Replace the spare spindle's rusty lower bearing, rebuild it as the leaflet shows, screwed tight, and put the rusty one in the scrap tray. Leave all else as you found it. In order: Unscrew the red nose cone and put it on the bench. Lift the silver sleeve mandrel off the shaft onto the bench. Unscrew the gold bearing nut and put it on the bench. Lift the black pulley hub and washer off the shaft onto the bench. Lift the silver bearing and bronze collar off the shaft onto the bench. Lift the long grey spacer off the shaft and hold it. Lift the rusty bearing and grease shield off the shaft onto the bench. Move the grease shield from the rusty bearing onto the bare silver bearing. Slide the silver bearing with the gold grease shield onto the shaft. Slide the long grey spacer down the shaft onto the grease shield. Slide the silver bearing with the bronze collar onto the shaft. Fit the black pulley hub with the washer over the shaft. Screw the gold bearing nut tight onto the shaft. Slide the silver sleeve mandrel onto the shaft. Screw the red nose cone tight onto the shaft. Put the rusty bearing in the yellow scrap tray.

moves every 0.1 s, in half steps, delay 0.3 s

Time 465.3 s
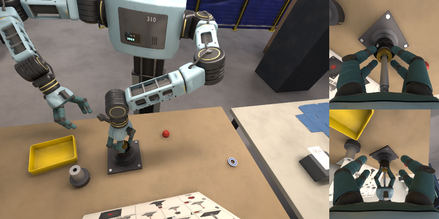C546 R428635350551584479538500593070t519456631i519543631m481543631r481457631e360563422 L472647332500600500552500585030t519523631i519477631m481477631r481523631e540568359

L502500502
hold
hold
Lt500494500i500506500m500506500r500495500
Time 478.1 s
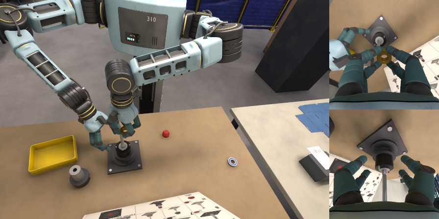C546 R462650337551584480537500593070t519457631i519543631m481543631r481457631e382568390 L478621329500600500586500450006t519511629i519489629m481487630r481513630e547550361

L585586462498568498500
R504500501500500500500 L579592465498568498500
L573600466498568498500
L564606469498568500500
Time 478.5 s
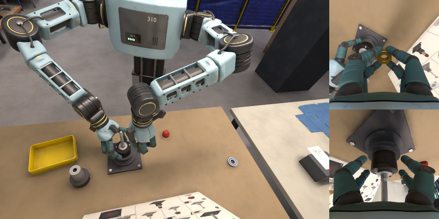C546 R471656333550584480537500593070t519457631i519543631m481543631r481457631e390571384 L493633322499600501561501421006t519511629i519489629m481488630r481513630e557557361

L551610477498566500500
L538612484498560500500
L523600492498546500500
L512580498498532500500
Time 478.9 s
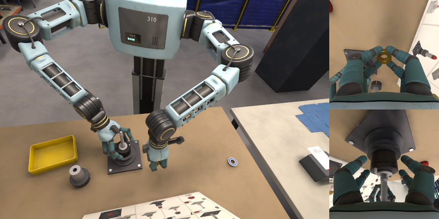C546 R472656333550584480537500593070t519457631i519543631m481543631r481457631e390572384 L506650315500600500525500403006t519511629i519489629m481488630r481513630e561566361

L504552501
L498528502
L498512502498502498500
L498502502e489498498
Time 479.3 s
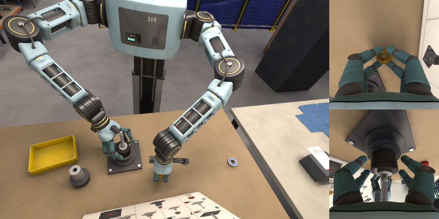C546 R472656333550584480537500593070t519457631i519543631m481543631r481457631e390572384 L512667313500600501495501400006t519511629i519489629m481488630r481513630e559576362

Le491496497
hold
hold
Rt500507500i500494500m500493500r500506500 Lt499496498i500510495m500510496r500488495
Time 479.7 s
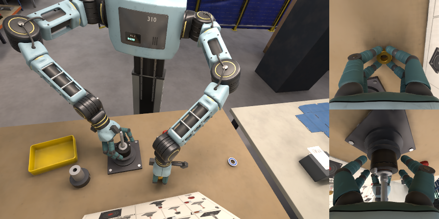C546 R472656333550584480537500593070t519457631i519543631m481543631r481457631e390572384 L512671313500600500492500400005t519511629i519489629m481488630r481513630e557578362

Rt500513500i500488500m500487500r500512500 Lt500499500i500503499m500503499r500496499
Rt500513500i500488500m500487500r500512500 Lt500501500i500499500m500499500r500501500
Rt500512500i500488500m500488500r500512500 Lt500503500i500497500m500497500r500503500
Rt500502500i500497500m500497500r500503500 Lt500505500i500495500m500495500r500505500
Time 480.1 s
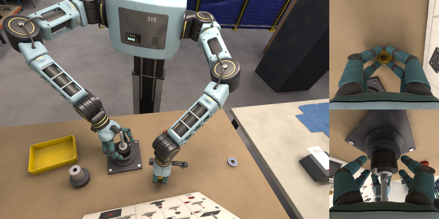C546 R472656333550584480537500593068t519458631i519542631m481542631r481458631e390572384 L512671313500600500492500400006t519511629i519489629m481488630r481513630e557578362

Rt500512498i500481496m500482496r500517496 Lt499520501i500481501m500482501r500518500
Rt500523493i500465488m500466488r500532488 Lt499527501i500473501m500473500r500526500
Rt500528491i500459483m500460484r500539484 Lt499519501i500479501m500475500r500527499
Rm500462484 Lt500507500i500490500m500480499r500515499
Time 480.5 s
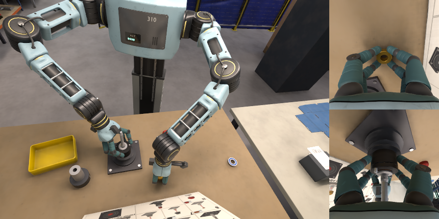C546 R472656333550584480537500593050t519467631i519534631m481533631r481468631e390572384 L512671313500600500492500400012t520514629i519486630m481485630r481515630e557578362

Li500499500m500488499r500502500
Lt500499500i500502500m500500501
R498500502 Lt500493499i500511499m500515500r500487500
Lt500487498i500521497m500527498r500479498
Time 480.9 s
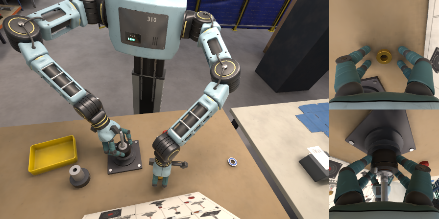C546 R472656333550584480537500593047t519469630i519532631m481530631r481470631e391571384 L512671313500600500492500400058t519537631i519463631m481459630r481541630e557578362

R496500503 Lt500485497i500524495m500529495r500476496
Lt500506501i500492501m500496501r500505501
Lm500487502
hold
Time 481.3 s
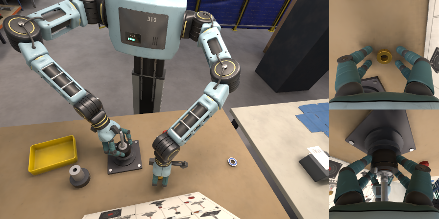C546 R472656333550584480537500593047t519469630i519532631m481530631r481470631e391572384 L512671313500600500492500400042t519530630i519472630m481467630r481531630e557578362

Li500490501m500491501
Li500494500m500494500
Li500495500
hold
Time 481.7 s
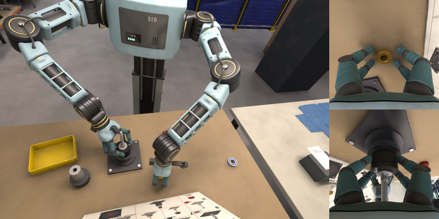C546 R472656333550584480537500593047t519469630i519532631m481530631r481470631e390572384 L512671313500600500492500400051t519535631i519468631m481467631r481533631e557578362

Lm500499500r500501500
R498498502 Lm500501500
R498494502 Lm500502500r500502500
R498488502 Li500500501
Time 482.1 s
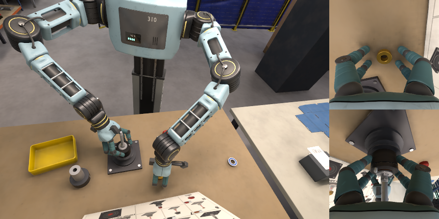C546 R472656333550584480537500593047t519469630i519532631m481530631r481470631e390572384 L512671313500600500492500400058t519536631i519462631m481462631r481535631e557578362

R498476502
R498460502 Li500501500
R499442504 Li500502500
R499432504e487464506 L499498504
R499418504e487456508 L499488504500500502500i500502500e498502498
R498402502 L499472504501498506500i500503500e512488500
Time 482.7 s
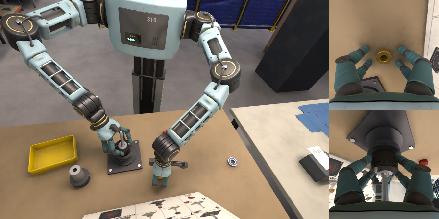C546 R471653332550584480537500593047t520469630i519532631m481530631r481471631e390570384 L512671313500600500492500400058t519536631i519461631m481464631r481536631e557578362

R501388504 L495446509500496514500i500502500r500499500
R501380504 L489426518500492524500i500501500
R501378506 L475414533502490534500
R499382508 L463418545503488540500
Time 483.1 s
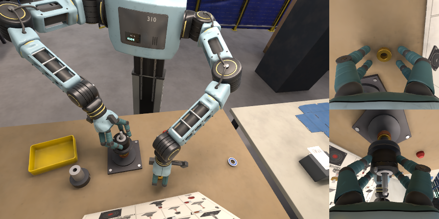C546 R471639332550584480538500593047t520469630i519532631m481530631r481471631e387563386 L511669313499600500492500400056t519536631i519464631m481464631r481537631e558577362

R495398517 L450426555501486542500
R486420525e482466523 L443436562501486544500
R473454543i501460484m501463484r501536485 L436446563499486545500
R461484559500500502500 L428454565499486545500
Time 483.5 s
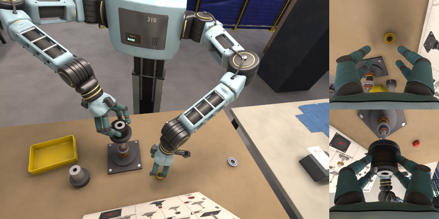C546 R471619333550584480538500593047t520469630i519532631m481530631r481471631e384555389 L506655318479598500498499400056t519536631i519464631m481464631r481536631e569571364

R450520575 L421468560499486545500
R443546584 L413482551499488543500
R441570587502500502500 L408504533498490539500
R445586584 L406522518497492531500
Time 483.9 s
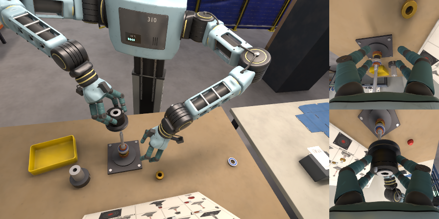C546 R466613340550584479538501593047t520469630i519532631m481530631r481471631e379550395 L495646328456590496507499400056t519536631i519464631m481464631r481536631e579570369

R452602577503498504500e466538542 L414534504497494521500
R458610566i501460483m501463484r501536485e475540533 L425536498
R467618556e487552518 L447528499
R473622547503500504500e491562510 L467518499e472512490
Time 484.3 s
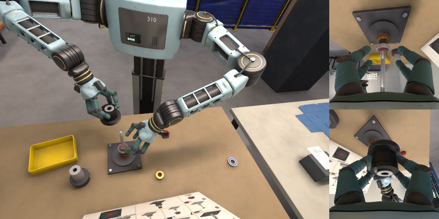C546 R456625354549585480538500593047t520469630i519532631m481530631r481471631e369555405 L479647333439578492513500401056t519536631i519464631m481464631r481536631e578574369

R480620536 Le478502491
R486610527i501460484m501463484r501536485e506566497
R493590517i501460484m501463484r501536485
R496568511i501460483m501463484r501536485
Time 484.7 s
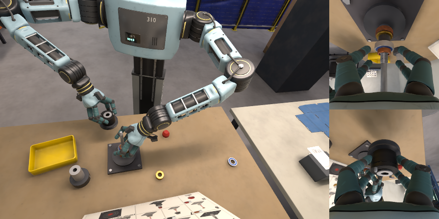C546 R451647363548586481537500593047t520469630i519532631m481530631r481471631e366564409 L470652332436577491514500401056t519536631i519464631m481464631r481536631e570578366

R499540506i501460483m501463484r501536485
R500518502i501460483m501463484r501536485
R500504502i501460484m501463484r501536485
R500498502i501460483m501463484r501536485
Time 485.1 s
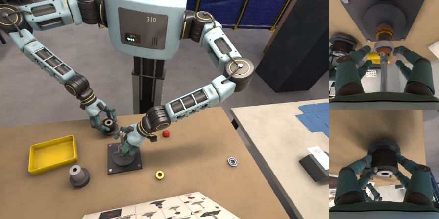C546 R449663366547586481537500593047t520469630i519532631m481530631r481471631e367574408 L470652332436577491514500401056t519536631i519464631m481464631r481536631e569578365

Ri501460483m501463484r501536485
Ri501460483m501463484r502536485
Ri502460483m502463483r502536485
Ri502460483m502463483r502536485
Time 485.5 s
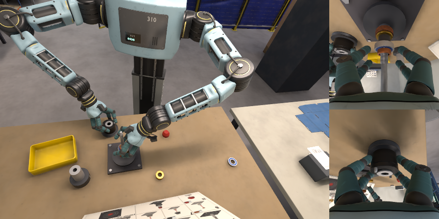C546 R449664366547586481537500593047t520469630i519532631m481530631r481471631e367575408 L470652332436576491514500401056t519536631i519464631m481464631r481536631e569578365

Ri502460483m502463483r502536485
Ri502460483m502463484r502536485 L498498502
Ri502460483m502463484r502536485
Ri502460483m502463484r502536485
Ri502460483m502463483r502536485
Ri502460483m502463483r502536485 L501500504
Ri502460483m502463483r502536485
Ri502460483m502463484r502536485
R500502502t499514497i501478495m501480495r501519495 Lt500488500i500512500m500512500r500488500
Rt500499500i500499500m500500499r500499500
Rt500498500i500502500m500502500r500498500 Lt500495500i500504500m500504500r500496500
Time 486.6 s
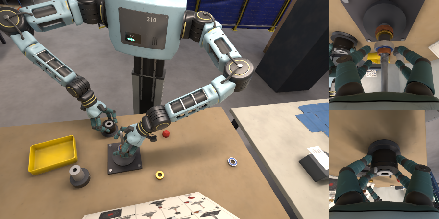C546 R449664366547586481537500593047t520469630i519532631m481530631r481471631e367575408 L469652332436576491514500401056t519536631i519464631m481464631r481536631e569578365

Rt500496500i500504500m500504500r500496500 Lt500495499i500508498m500508498r500492498
Rt500490500i500510500m500511500r500489500 Lt500487496i500520493m500519494r500481494
Rt500489500i500511500m500513500r500487500 Lt500480493i500531487m500530488r500470488
Rt499493500i500507500m500509500r500491500 Lt500480493i500530487
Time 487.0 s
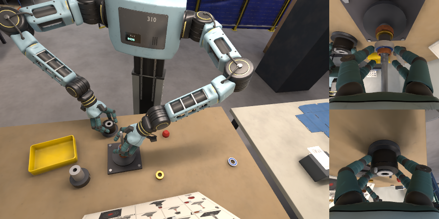C546 R449664366547586481537500593052t519467630i519534631m481533631r481468631e367575408 L469652332436576491514500401040t519528631i519472632m481472631r481527631e569578365

Ri500502500m500503500r500496500 Lt500478493i500532487m500516493r500484493
Lt500481495i500528490m500505499r500495499
Lt500484496i500524492m500501501r500498501
L501494504t500487497i500521494m500498502r500501501
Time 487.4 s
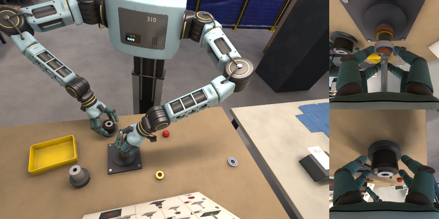C546 R449665366547586481537500593071t518457631i519543631m481543631r481457631e367575408 L469652332436576491514500401035t519526630i519474631m481494625r481506625e569578365

L501488504t500489498i500517496m500496502r500504502
L501472504t500491498i500513497m500493502r500507502
L500452502t500493499i500511498m500492503r500509503
L500426502t500493499i500509498m500492503r500509503
L501406504r500505502
L502390502t500492498i500512497m500499500r500501500
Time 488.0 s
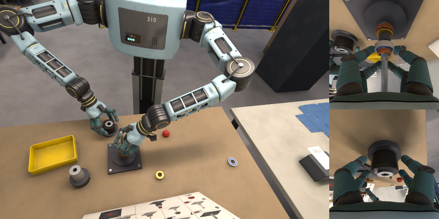C546 R449665366547586481537500593071t518457631i519543631m481543631r481457631e367575408 L469650332436577491514500401036t519527631i519474631m481489627r481511627e569577365

L502382502
R502492502 L507384503
R502480502 L511390504m500501500r500499500
R502460500 L521414507t500492498i500514496m500502499r500498499e522464513
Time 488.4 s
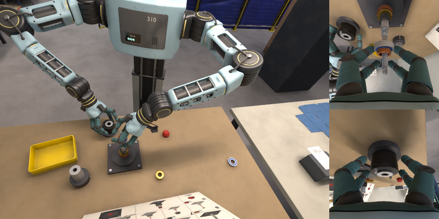C546 R449665366547586481537500593071t518457631i519543631m481543631r481457631e367575408 L470634332436576490515500401037t519526631i519473631m481484629r481516629e572571365

R505436493498500498500 L534446511t500491498e529476517
R510422474497500494500 L549490514
R518426448496500490500 L562532518t500492498r500499500
R528442422496500488500 L570568519
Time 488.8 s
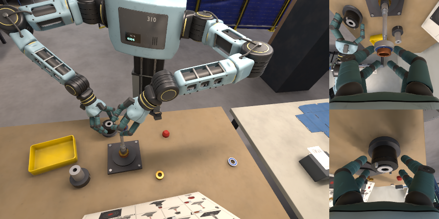C546 R449661365547586481537500593071t518457631i519543631m481543631r481457631e367574409 L472617333436577490514500401036t519526631i519473631m481485628r481515628e576563367

R537462403496500487500 L574596518
R545482395494500487500 L572610518
R554500396494500487500 L570618519
R564516410494502487500e562528431 L564620520
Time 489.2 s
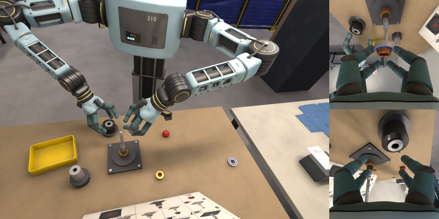C546 R452649356552583479537500593071t518457631i519543631m481543631r481457631e367569408 L482622335436576490514500401036t519526631i519473631m481486628r481514628e584564372

R573532429494502489500e568532432 L560622518e513540520
R577540449 L549622516i500513497m500499501r500501501
R569540464 L540616512
R553532477 L528602510
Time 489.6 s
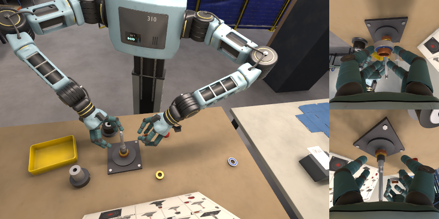C546 R462649339558578478537499593071t518457631i519543631m481543631r481457631e375572396 L493643338436576491514500401036t519526631i519473631m481486628r481514628e590572378

R535520488 L515580508
R517512495 L507556505t500493499i500512497r500501500
L501532504m500499500
L500514502i500511497
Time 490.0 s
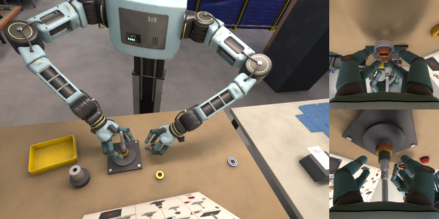C546 R473656332559577477537499593071t518457631i519543631m481543631r481457631e386577387 L500663340436576491514500401036t519526631i519473631m481485629r481515629e591580380

Lm500498500r500502500
Lt500494499i500510498
hold
Lt500493499i501512498m500501500r500499500
